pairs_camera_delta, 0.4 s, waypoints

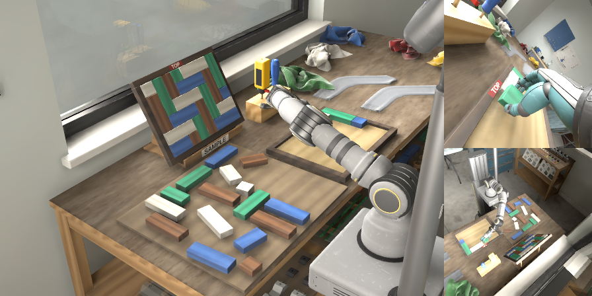R 274 -92 1848, 25 72 64, 59 -64 49, 36, tips 13 15 104, 18 64 105, 3 64 105. Base. Camera 959, -3 -85 -52

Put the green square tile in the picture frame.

position x=+1 y=+22 z=+16 rotation rx=+0.1 ry=-0.5 rz=+0.8 grip=-15 thumb thumb_x=+1 thumb_y=+12 thumb_z=-2 index index_x=+0 index_y=-9 index_z=-1 middle middle_x=+0 middle_y=-4 middle_z=-1 | base forward=+0 left=+0 turn_left=+0.0
